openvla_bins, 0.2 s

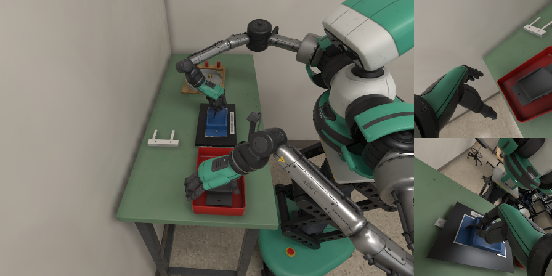R 41 -130 1012, 10 70 71, 97 8 -22, 0, tips 14 38 124, 23 53 126, 6 54 125, -10 43 56, -22 42 51. L 17 130 615, 2 71 70, 100 5 -7, 96, tips 15 10 124, 21 -102 125, 4 -104 125, -12 -104 121, -28 -102 104. Base. Camera 695, -2 -71 -71

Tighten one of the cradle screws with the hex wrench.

126 128 128 129 142 142 0 128 128 128 128 128 128 128 128 128 128 128 128 128 128 128 128 128 128 128 128 128 255 128 128 128 128 128 128 128 128 128 128 128 128 128 128 128 128 128 128
